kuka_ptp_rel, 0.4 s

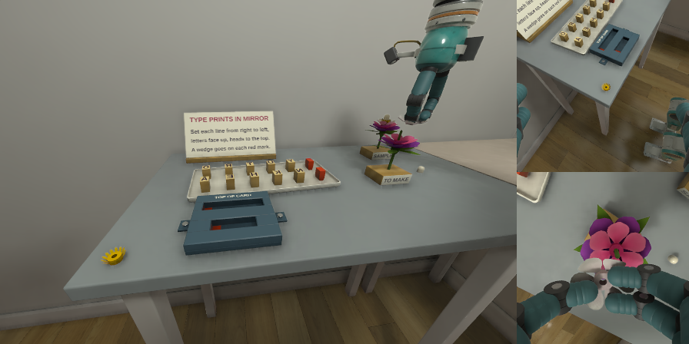R joints 69 90 -49 98 -84 90 -90, 460 -426 138, 0 1 -100, 44 -90 -1, 6, tips 0 -13 130, 12 12 131, -12 9 129. L joints 21 69 24 131 -71 81 -115, 362 234 241, 28 -69 -67, -95 -32 -7, 126, tips 0 75 145, 12 -74 147, -12 -74 147. Torso joints 454. Base. Head -17 26. Camera 194 -27 210, 86 -26 -44, -29 -96 0

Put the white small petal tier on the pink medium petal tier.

R: PTP_REL {A1 -0.93, A2 1.12, A3 0.07, A4 -1.25, A5 0.28, A6 -0.50, A7 -2.03}
R: GRIP(0.0)
